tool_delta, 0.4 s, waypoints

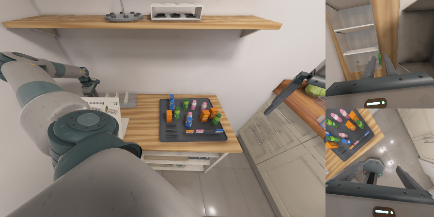R 390 261 183, 0 100 0, 71 0 -71, 128. L -535 618 654, -1 100 0, 8 0 -100, 30. Base. Head 45 47. Camera 717, 0 73 68, 100 0 0

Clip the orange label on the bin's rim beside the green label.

R501500500500500500500 L660517478500501501500 B500500500 E499500
